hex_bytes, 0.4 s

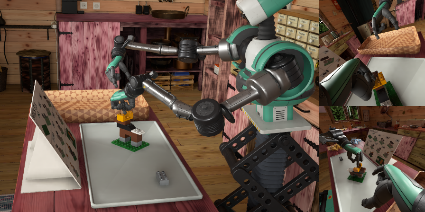R -138 499 1798, 48 79 -39, -65 2 -76, 54, tips 15 0 124, 15 94 125, 6 43 74, -10 40 66, -22 39 59. L -116 569 1607, 4 96 29, 80 14 -59, 0, tips 22 -45 81, 17 -48 125, 6 -43 75, -10 -41 66, -23 -39 60. Base. Camera 711, 1 32 95, 100 -4 0

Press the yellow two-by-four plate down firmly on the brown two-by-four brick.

8008008008008008006F68008008008008008008008008008008008008008008007C78238BE800800800FFF800800800800800800800800800800800800800800800800800800
